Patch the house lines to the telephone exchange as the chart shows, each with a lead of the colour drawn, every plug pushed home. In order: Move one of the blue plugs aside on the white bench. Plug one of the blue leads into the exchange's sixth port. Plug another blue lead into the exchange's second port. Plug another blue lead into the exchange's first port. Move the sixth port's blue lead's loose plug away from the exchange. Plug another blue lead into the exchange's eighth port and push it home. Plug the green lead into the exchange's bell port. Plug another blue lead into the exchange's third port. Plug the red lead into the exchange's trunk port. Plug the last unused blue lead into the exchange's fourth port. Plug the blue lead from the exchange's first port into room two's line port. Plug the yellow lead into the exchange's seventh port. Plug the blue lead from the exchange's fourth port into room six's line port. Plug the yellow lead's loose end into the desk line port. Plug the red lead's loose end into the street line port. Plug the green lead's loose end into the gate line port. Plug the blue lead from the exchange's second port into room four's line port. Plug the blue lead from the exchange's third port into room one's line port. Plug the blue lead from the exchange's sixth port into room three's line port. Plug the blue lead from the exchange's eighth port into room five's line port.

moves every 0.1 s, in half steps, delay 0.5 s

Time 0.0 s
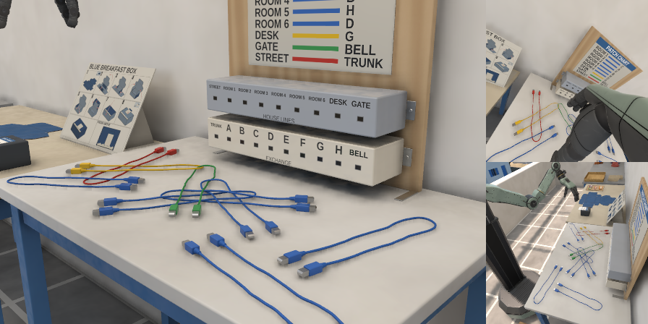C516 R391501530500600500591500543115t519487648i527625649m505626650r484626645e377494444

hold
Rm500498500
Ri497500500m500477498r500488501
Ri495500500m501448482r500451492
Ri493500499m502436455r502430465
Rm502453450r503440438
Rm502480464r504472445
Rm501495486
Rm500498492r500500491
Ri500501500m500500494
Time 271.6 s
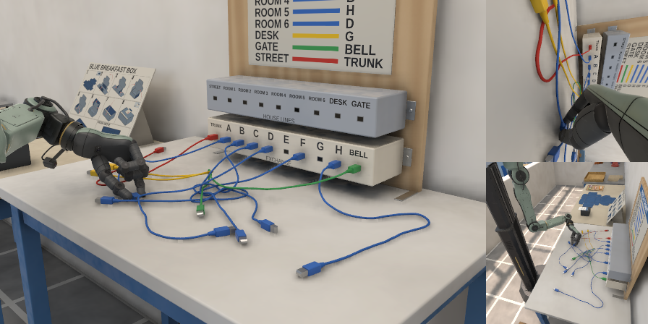C516 R440589505548564441581492558002t517542649i521572652m508553589r486548579e390540434

Rm500500496r500501497
Rm500500496r500501497
R498506498
R491500509500500502500m500500497r500501497
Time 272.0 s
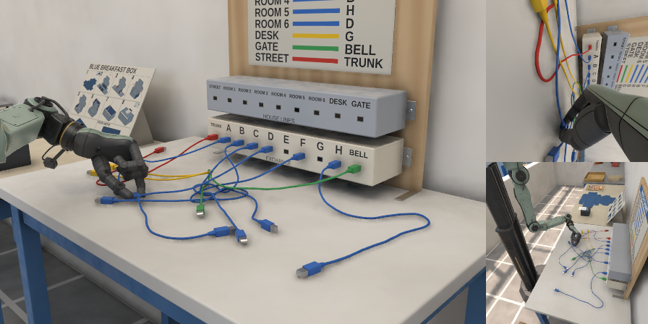C516 R440589505548564441581492558000t518543648i521571651m508553585r486548575e390540434

R483490526
R480474536500500500500m500501497r500501498
R480460534t503513496i502484495r500502498
R490450523t502508498i501489497
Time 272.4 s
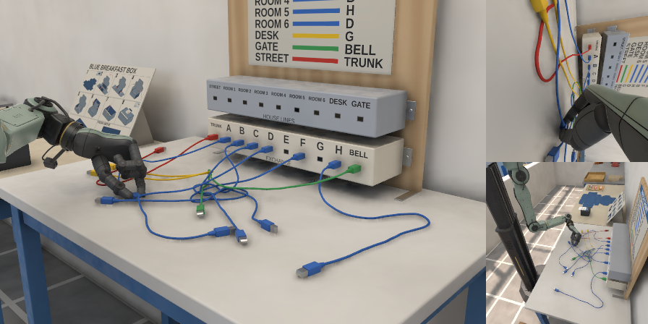C516 R440589505548564441581492558000t518543648i521571651m508553580r486549571e390540434

R497444512500498502500t502507498
R507440509499492508500t502508498m500500501r500500501
R517438510499482514500t502510498
R529436515498472522500t502512497i501488496
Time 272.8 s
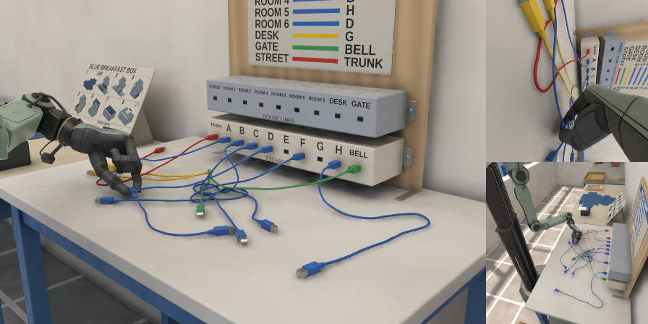C516 R437586511549564441581492558000t518543648i522570651m508554576r486550568e390540440

R538432518495460528500t503514496i502486496
R546428521495454528500t503516495i502484495r500500499
R550432523498450524500t504517494i503483494m500500499
R552436525500446522500t504517494i503482493
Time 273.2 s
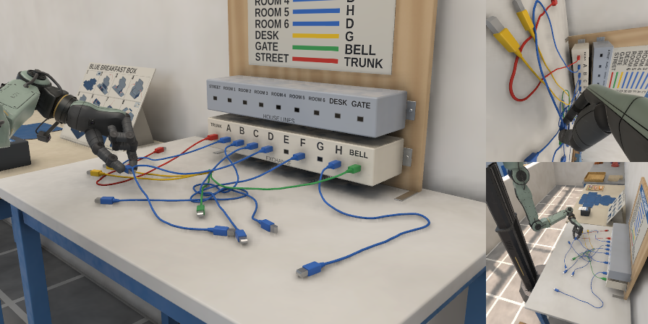C516 R436575514548566442580494560002t518541649i522570651m508554576r486552567e390540440

R552444525502446518500t503517495
R550452525507450513500t503517495
R550458525509450509500
R554462524511450507500
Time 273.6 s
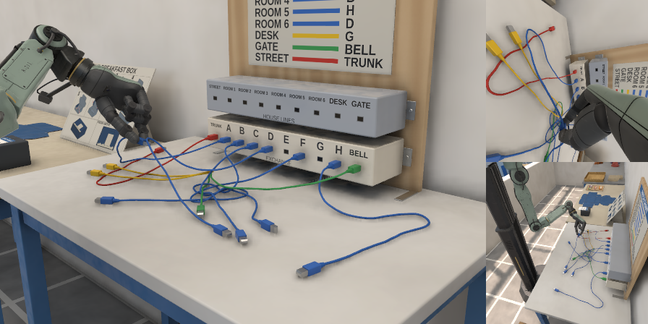C516 R445558519550575456555512582001t518542649i522570651m508554576r486552568e391540439

R556466524516450504500
R558470524516450500500
R564474521519450496500
R568476519521450492500
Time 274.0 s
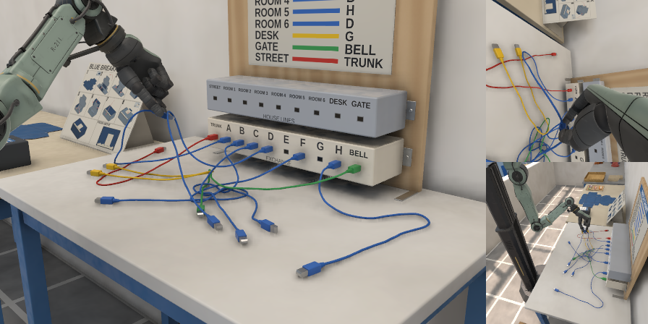C516 R455548525553582476522515596001t518541649i523569651m508554575r486552567e394539443

R575482518521448488500
R581486514524448482500
R579496512526454483500
R565514517524462484500
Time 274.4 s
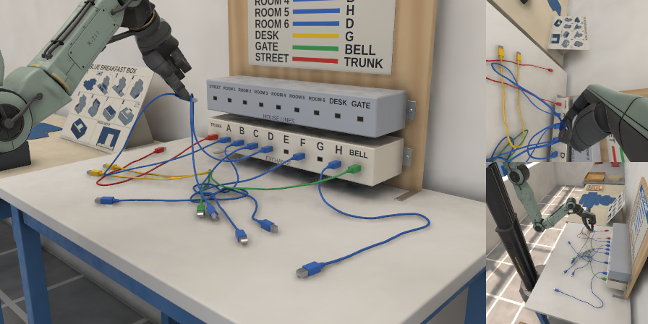C516 R468540532554584505483505598001t518541649i523569651m508554575r486552567e401538447

R544532525517474488500
R517548528509486493500
R497554528
R489550525
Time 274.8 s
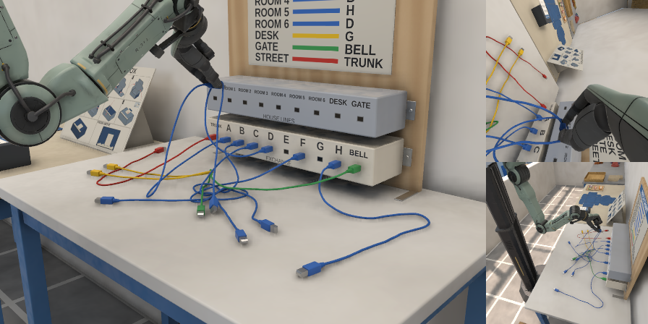C516 R486535538552574544442492581001t518541649i523569651m508554575r486552567e417535450

R492536517
R495518508
Rt503516495i502483494
Rt503511497i501488496
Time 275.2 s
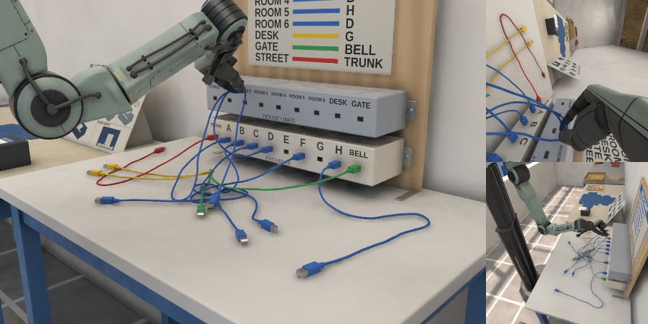C516 R494541544548565560429488569001t518541649i523569651m508554575r486552567e421533451

Rt502508498i500490497
Ri501490497m500500501r500500501
R500500502
hold
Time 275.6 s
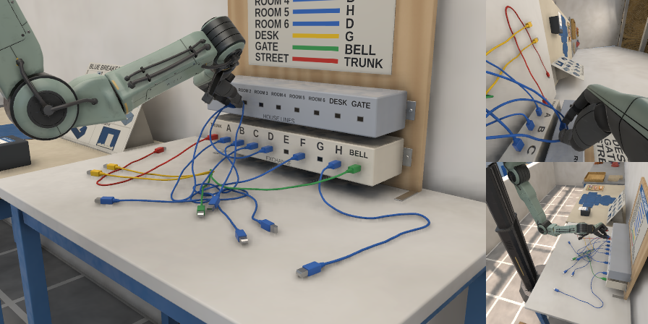C516 R493549548548564560429489569001t518541649i523569651m508554575r486552567e419534451

hold
R500498500500504500500
R498496502500508500500
R501496506
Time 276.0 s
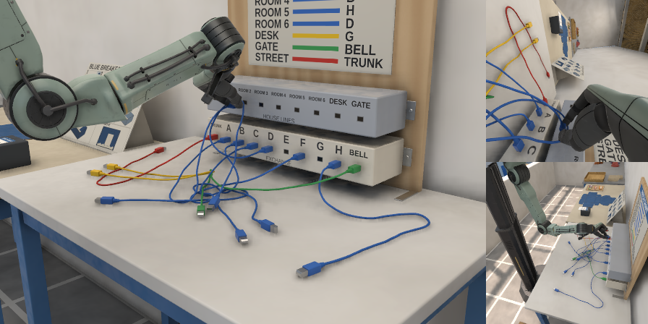C516 R493549548548564560429489569002t518541649i521569651m508554576r486552568e419534451

R505498509
R507500509
R507502507
R507500507
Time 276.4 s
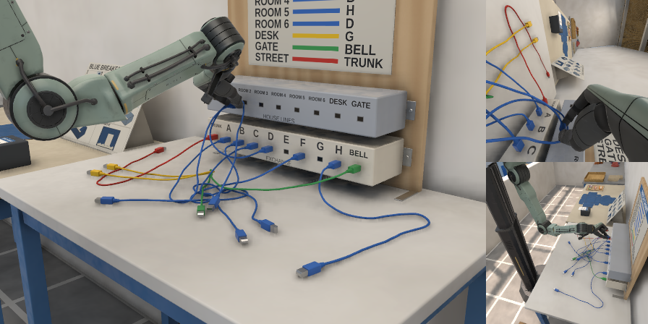C516 R493549548549565559430489570002t518541649i522569651m508554576r486552568e418534451

R507498507
Rt502510498i501489497
R504502504t502512497i502488496
Rt502513496i502486495
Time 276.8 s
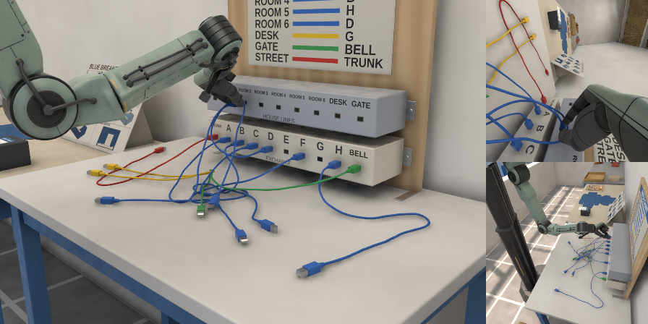C516 R494549549550565558431489572002t518541649i522569651m508554576r486552568e419534452

Rt502515496i502485495r500500499
Rt502517495i502483494
R498500500t502518495i503482494m500500499
R493500493
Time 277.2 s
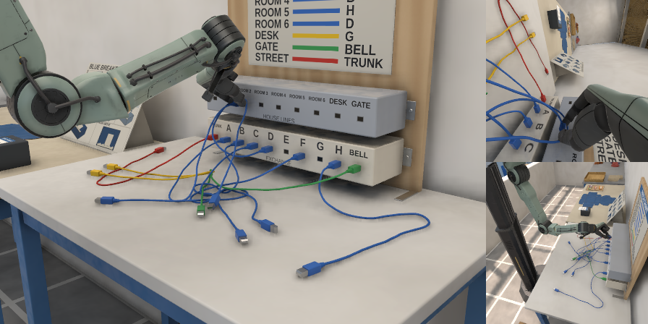C516 R495549550550565558431489572002t518540649i522569651m508554576r486552568e420533453

R487502489t503515496i503485495
R485500486t503511497i502489497
R491498491t502510497i501490497
R496500496m500500501r500500501
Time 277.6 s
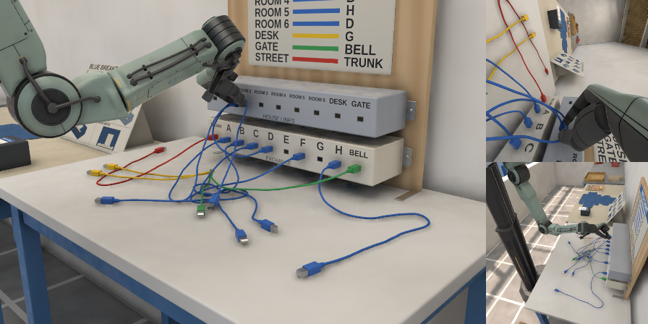C516 R495549550550565558431489572002t518541649i521569651m508554576r486552567e420533453

hold
hold
hold
R504500504502502500500
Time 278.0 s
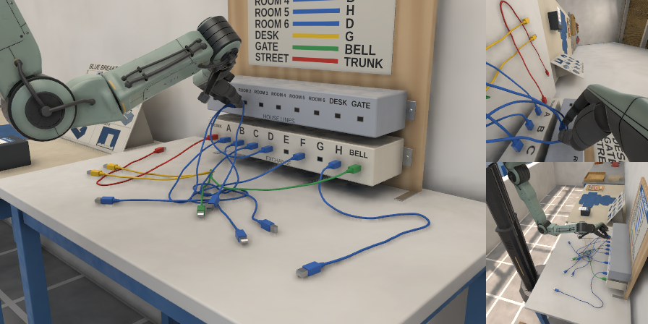C516 R492549548550564558431489572002t518541649i522569651m508554575r486552567e417535451

R507500509502504500500
R507500509
R507500509
R507500509
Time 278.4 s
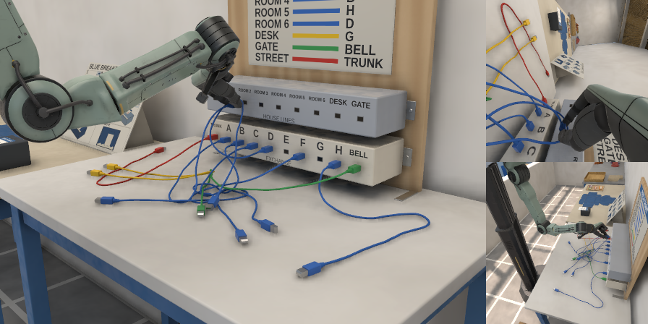C516 R492549548550565558431489572002t518540649i521569651m508554576r486552568e417535451

R507498507
R505498507
R507500507t502512497i502488496
Rt502514497i502486496
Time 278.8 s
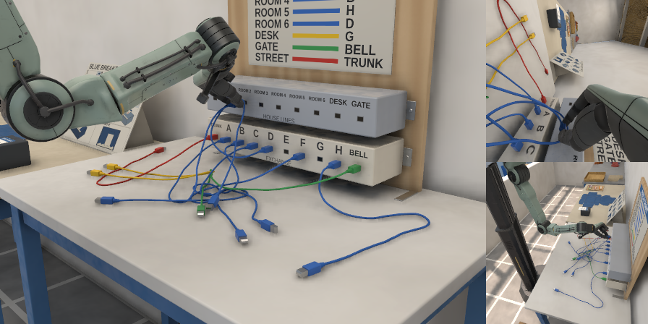C516 R493549549551564557433488573002t518540649i521569651m508554576r486552568e418534452

R506502505t502515496i503485495
Rt502517495i503483494r500500499
Rt502518494i503481493m500500499
Rt503519494
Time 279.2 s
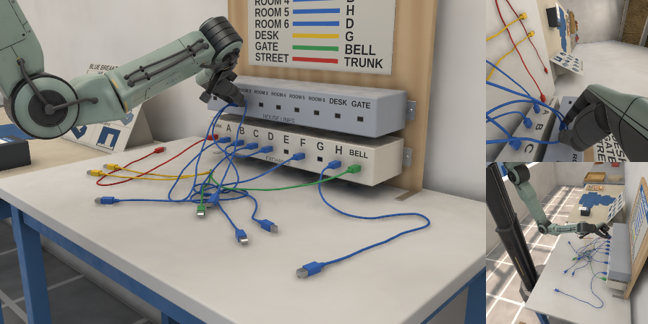C516 R494549550551564558433488573002t518540649i521569651m508554576r486552568e419534453

hold
hold
R506500505t504530489i505471487m500500501r500500501
R509500507500498500500t506541481i508460479
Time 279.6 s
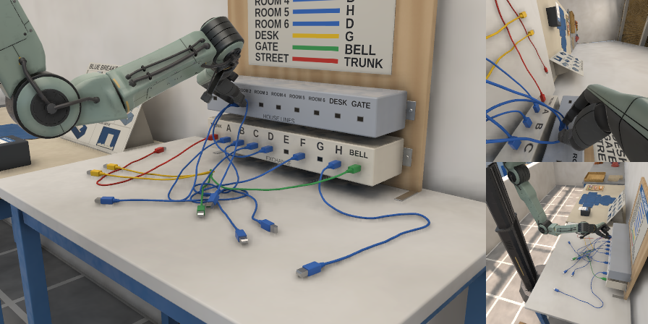C516 R495549551551564558433488573002t518540649i522568651m508554576r486552568e419534453

R511502509t506542481i508459478
R513502511500498500500t506542480
R515502514m500500499r500500499
R518502516
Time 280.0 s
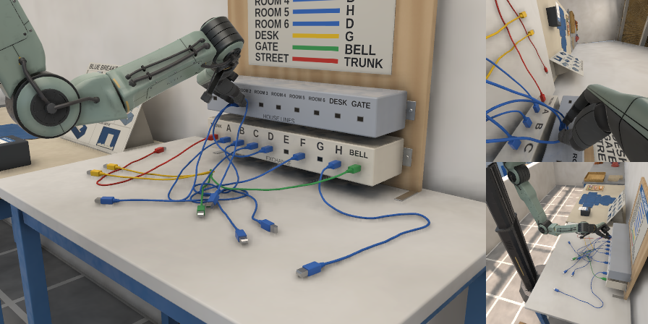C516 R495549551551564558433488573001t518541649i522568651m508554576r486552567e419534453

R519504514500498500500
R517504510500496500500
R513504507
R507502507500504498500
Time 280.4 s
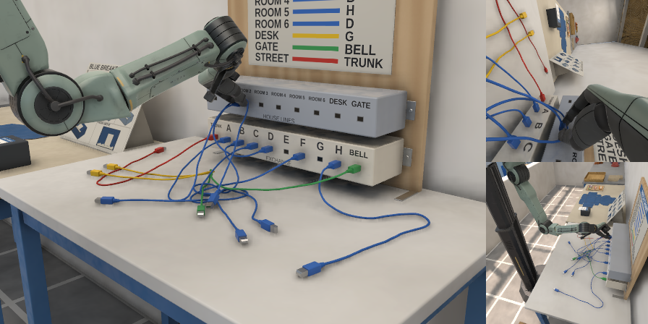C516 R496549551550564558432488572000t519542649i522568651m508554576r486552568e421533454

R505500507
R506500505
hold
hold
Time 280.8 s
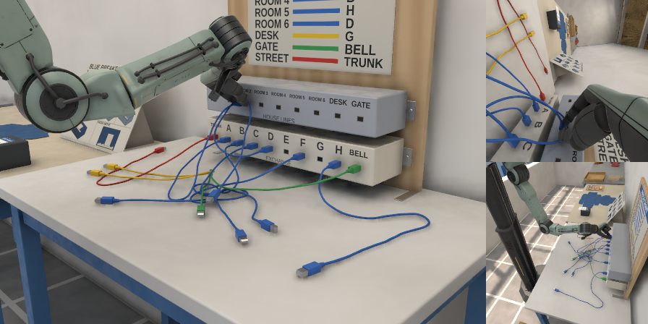C516 R497549552548565559430488570000t519542649i522568651m508554576r486552567e423532455

R504500502t506540482
R502500502t504529489i505472487m500500502r500499503
R502500500t502508497i501494496m500499505r500497508
R500500500500500502500t501494500i499508499m499499512r500498507
Rt502492500i499509499m500499507r500499507
R496496500t502492500i499510500m500500503r500499506
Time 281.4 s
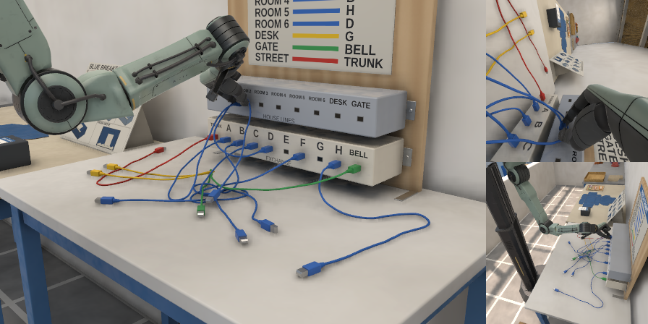C516 R496549552549565558431488572000t518542649i522568651m508554576r486552567e422533454

R494486497t501493500i499508500m500500503
R493472493t500496500m500500503
R491464489t500501500i500499500
R487462487t500510499i500494499m500500501r500500499
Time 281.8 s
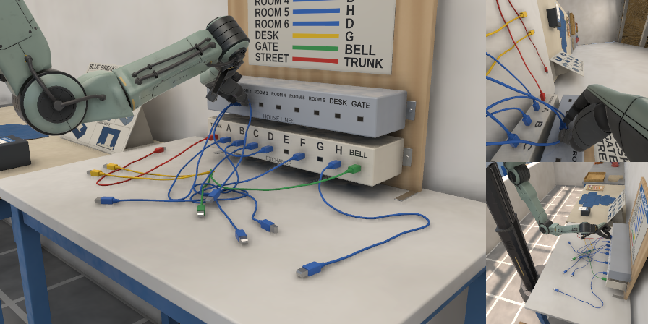C516 R496549552549565558431488572002t518541648i522571650m508553581r486549574e422533454

R484462484t502523494i503481495m500500498r500501497
R482462482t499500500i500500501m500500502r500501500
R484468482t499492502i499505502r500500501
R487476487
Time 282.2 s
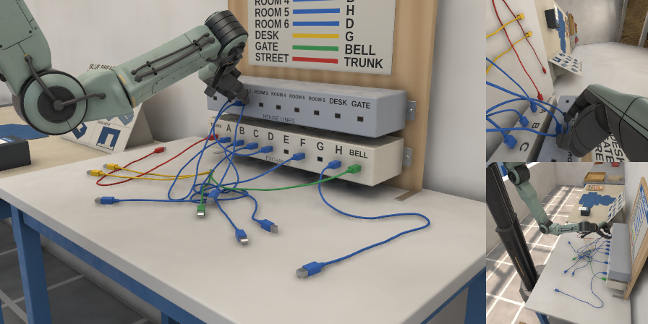C516 R495544551549565558431488572016t520532648i521581650m508553588r486548580e422533454

R493486493t500495501
hold
hold
hold
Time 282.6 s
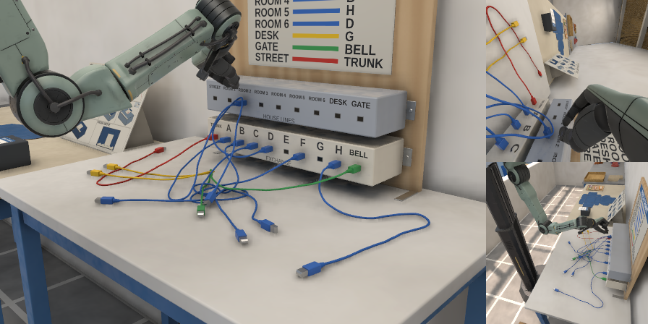C516 R492537547549565558431488572000t521547645i522569647m508553587r486549578e420533453

R486508503497504510500t500499500i500501500
R467518507494510523500t500497500i500503500
R445528508492516537500
R429534511491522549500t500498500
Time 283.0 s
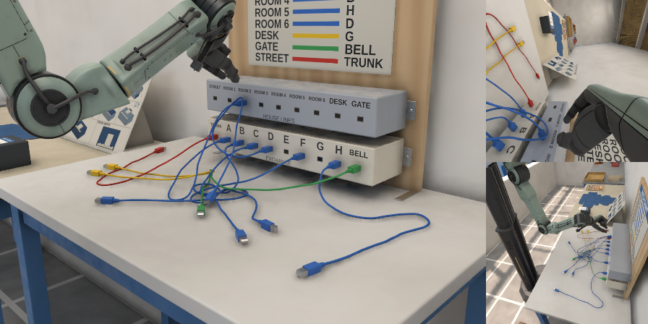C516 R490533546549565558431488572011t519535649i521578650m508553590r486548579e420533452

R420540512490528557500
R417546509492530561500
R413548507494532562500
R411550505492532561500
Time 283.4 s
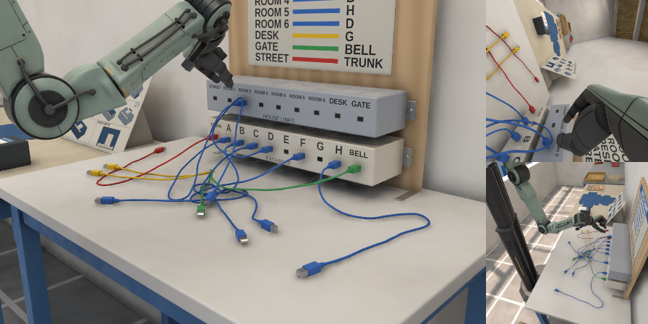C516 R483538546541575552440480577014t519533649i521580650m508553590r486548579e417534452

R411552503490532559500
R414554499488534559500
R414554497488536559500
R414554495486536559500
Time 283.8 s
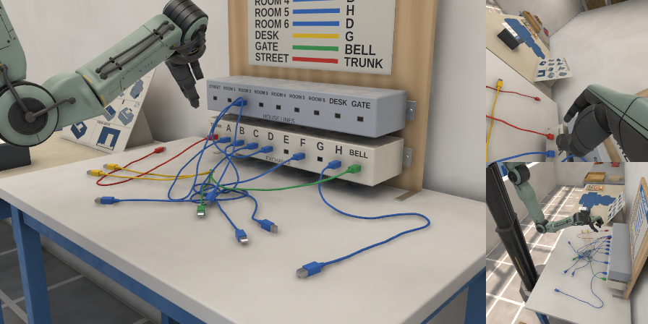C516 R463548548513591539472466590015t519532649i521580650m508553590r486548579e408537448

R416556491484536559500
R423558490484536555500
R435558489487530547500
R449556491492522537500
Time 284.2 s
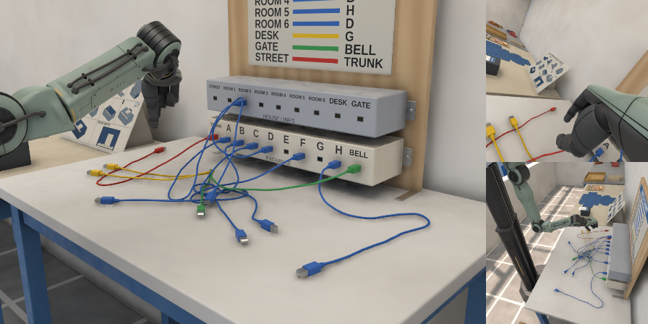C516 R445559547483594531507470595015t519532649i521580650m508553590r486548579e400539443

R468550495498514524500
R484542496499508510500
R494526497
R498508500500500500500
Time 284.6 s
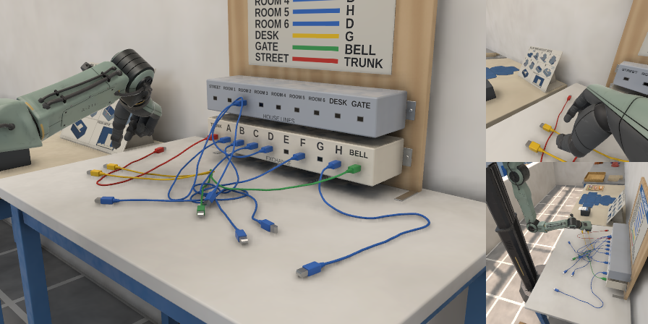C516 R426571545453584528541492591015t519532649i521580650m508553590r486548579e391540435

hold
hold
R489504507
R477510512500498500500
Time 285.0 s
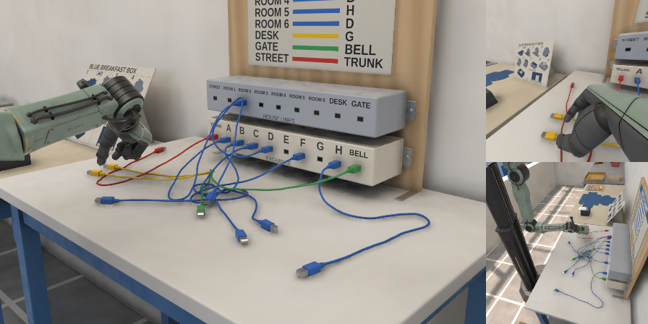C516 R419581544444577531550502587015t519532649i521580650m508553590r486548579e387540430

R471516513
R471518513
R477520510
R485522505500498500500
R492524501
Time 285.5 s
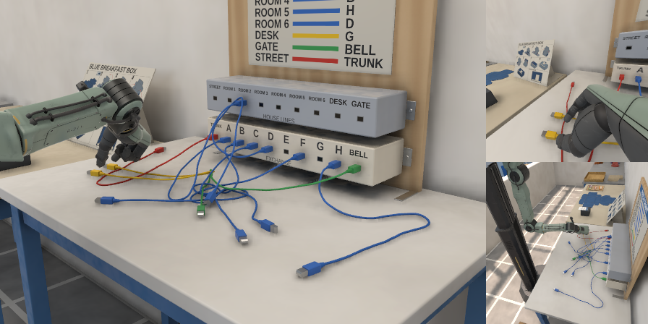C516 R418582544444577531550502587015t519532649i521580650m508553590r486548579e387540430

R498520502
R500512500
hold
R498508500
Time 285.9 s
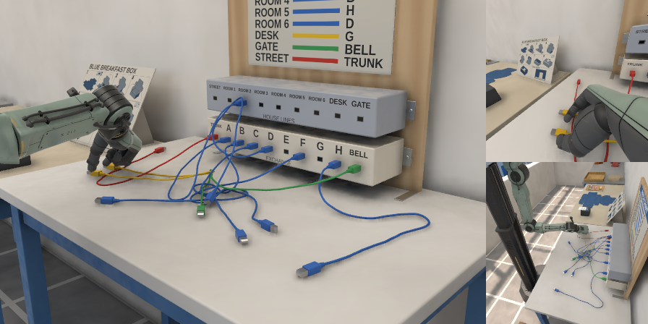C516 R412586547443577530549502587015t519532649i521580650m508553590r486548579e387540429

Ri499500500
Rt499502500i499499500
Rt499505500i500496500
hold
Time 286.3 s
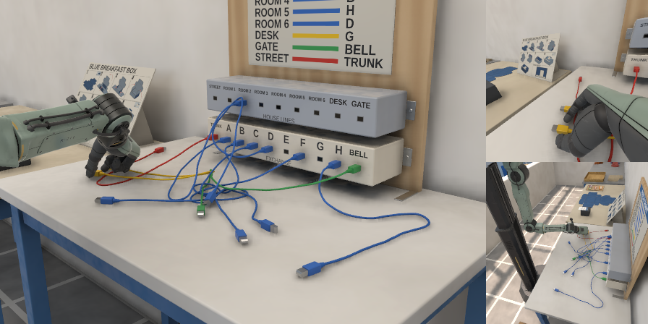C516 R411589547443577530548502588015t520532649i521580650m508553590r486548579e387540429

Rt499505500i500495500
Rt499505500i500494500
Ri500494500
R496508498t498505500i500493500
Rt498505499i500492499
Rt499505499i501492499
